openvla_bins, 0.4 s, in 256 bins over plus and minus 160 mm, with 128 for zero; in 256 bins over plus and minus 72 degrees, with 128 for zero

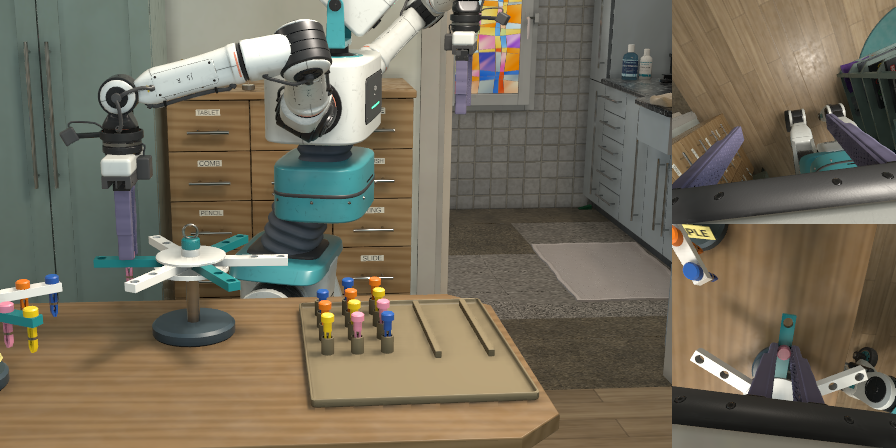R -346 43 1699, 0 97 25, -1 -25 97, 19. L 289 -272 2325, 0 97 25, -20 25 -95, 128. Base. Camera 620, 0 -97 -25

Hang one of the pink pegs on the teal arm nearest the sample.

128 128 128 128 128 128 67 128 128 128 128 128 128 255 128 128 128
